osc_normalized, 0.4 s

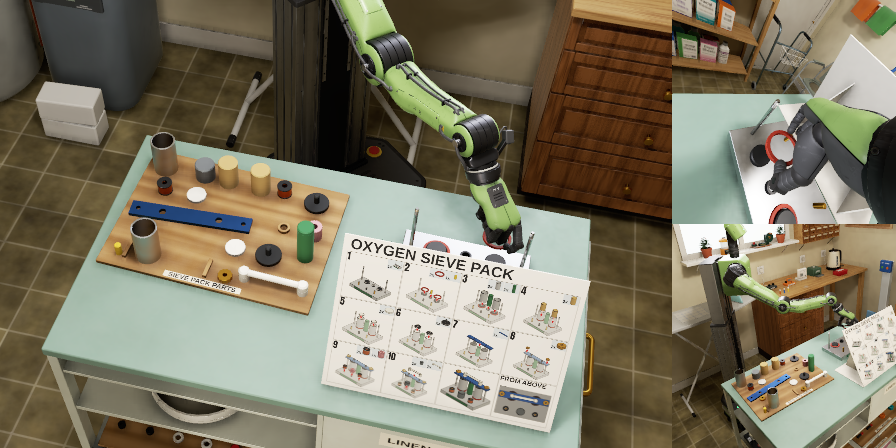R 744 -207 113, 0 0 -100, 99 -11 0, 30, tips 16 16 107, 16 79 108, 6 44 63, -10 42 56. Base. Camera 1426 -1150 1500, -49 39 -78, 58 81 4

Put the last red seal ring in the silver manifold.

[0.038, 0.045, -0.314, 0.008, 0.007, 0.031, 0.69, 0.000, 0.000, 0.000, 0.000, 0.000, 0.000, 0.000, 0.000, 0.000, 0.000, 0.000, 0.000, 0.000, 0.000, 0.000]
